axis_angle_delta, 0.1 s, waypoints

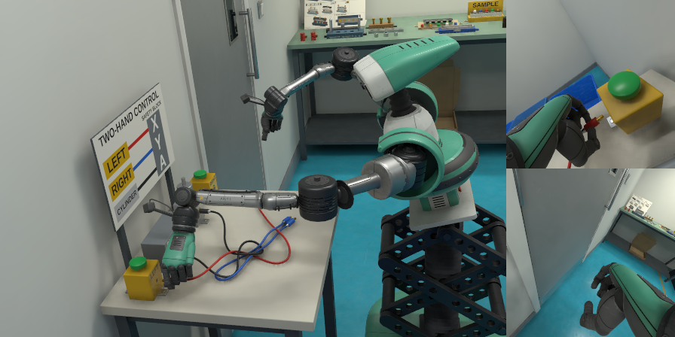R 587 -209 97, 25 5 -97, 18 -98 0, 14, tips 17 27 107, 17 68 108, 7 43 74, -10 40 66, -21 39 60. L 648 557 30, 7 -1 -100, 1 -100 1, 1, tips 19 -35 105, 19 -58 107, 7 -45 63, -10 -42 56, -22 -42 51. Base. Camera 84 1609 892, 26 -86 -43, -96 -24 -12

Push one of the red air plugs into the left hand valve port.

right position: -0.1 0.0 0.0; rotation: -0.55 0.48 -0.69 0.6; gripper: 1.4; thumb: 0.0 0.0 0.0; index: 0.0 0.0 0.0; middle: 0.0 0.0 0.0; ring: 0.0 0.0 0.0; little: 0.0 0.0 -0.1
left position: 0.3 0.1 -0.4; rotation: 0.50 -0.84 -0.20 0.4; gripper: 0.0; thumb: 0.1 -2.3 -1.4; index: 0.6 2.6 -2.2; middle: 0.0 0.1 0.0; ring: 0.0 0.1 0.1; little: 0.1 0.1 0.1
base: 0.0 0.0 0.0
